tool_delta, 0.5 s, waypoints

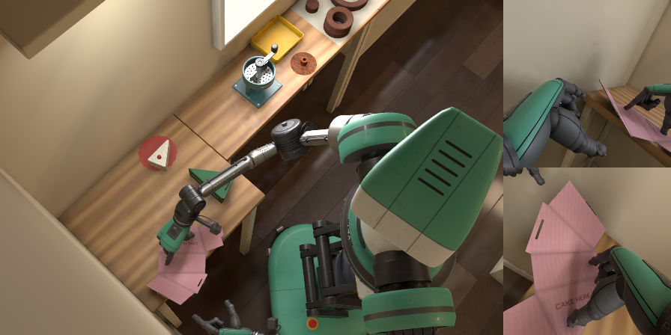R -148 1622 355, 5 100 -4, -64 0 -77, 67, tips 15 -10 124, 15 101 125, 6 43 74, -10 40 66, -21 39 60. L -44 1599 171, -52 43 74, 85 30 42, 61, tips 15 5 124, 15 -99 125, 6 -43 74, -10 -40 66, -22 -39 59. Base. Camera 1635, 4 93 36, 100 -4 0

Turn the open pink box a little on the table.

R503506505500501492485t500506501i501503499m500500500r500500500l500500500 L500500500500500500499t500500500i500501500m500500500r500500500l500500500 B500500500
